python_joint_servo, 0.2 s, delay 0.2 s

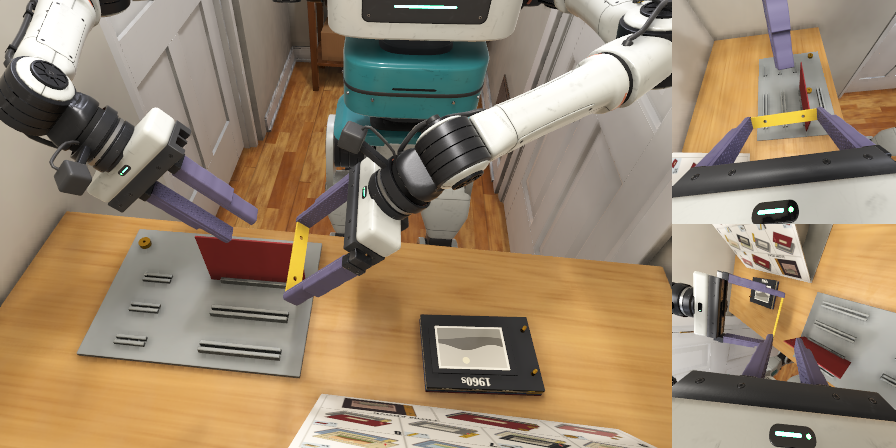R joints 108 55 -108 74 141 -81 5, 517 -250 227, -4 66 -75, 12 -74 -66, 40. L joints 98 6 -102 67 -52 48 138, 528 -163 177, 1 -67 -75, -100 -1 0, 119. Torso joints 373. Base. Camera 902 -75 686, -65 -7 -76, -8 100 -2
right.servo_j([1.878, 0.968, -1.884, 1.284, 2.460, -1.418, 0.093])
right.gripper.move(0.040)
left.servo_j([1.703, 0.110, -1.783, 1.173, -0.905, 0.840, 2.414])
left.gripper.move(0.119)
torso.move(0.373)
base.move(0.000, 0.000, 0.000)

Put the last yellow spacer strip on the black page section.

right.servo_j([1.917, 0.904, -1.881, 1.284, 2.285, -1.572, -0.256])
left.servo_j([1.778, 0.185, -1.920, 1.167, -0.965, 1.051, 2.406])
left.gripper.move(0.111)
